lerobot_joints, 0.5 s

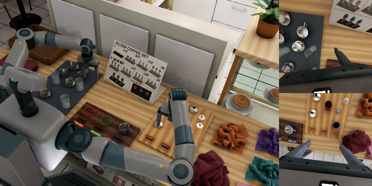R joints 105 86 -87 116 -81 105 -148, 428 -522 236, 0 0 -100, 0 -100 0, 128. L joints 99 29 -102 96 97 -81 80, 628 127 136, 0 0 -100, 25 -97 0, 78. Torso joints 650. Base. Camera -382 -718 1381, 61 29 -73, 46 -89 3
{"right_j1.pos": 104.6, "right_j2.pos": 85.6, "right_j3.pos": -86.8, "right_j4.pos": 116.2, "right_j5.pos": -80.9, "right_j6.pos": 105.3, "right_j7.pos": -148.1, "right_grip.pos": 100, "left_j1.pos": 99.2, "left_j2.pos": 29.1, "left_j3.pos": -102.1, "left_j4.pos": 96.0, "left_j5.pos": 97.2, "left_j6.pos": -81.3, "left_j7.pos": 80.2, "left_grip.pos": 61, "t1.pos": 649.7, "forward.pos": 0.0, "left.pos": 0.0, "turn_left.pos": 0.0}

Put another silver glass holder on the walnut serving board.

{"right_j1.pos": 104.6, "right_j2.pos": 85.5, "right_j3.pos": -86.8, "right_j4.pos": 116.1, "right_j5.pos": -80.9, "right_j6.pos": 105.4, "right_j7.pos": -148.1, "right_grip.pos": 100, "left_j1.pos": 96.3, "left_j2.pos": 36.0, "left_j3.pos": -103.9, "left_j4.pos": 85.1, "left_j5.pos": 95.8, "left_j6.pos": -80.0, "left_j7.pos": 55.1, "left_grip.pos": 61, "t1.pos": 649.1, "forward.pos": -0.1, "left.pos": -0.1, "turn_left.pos": 0.0}
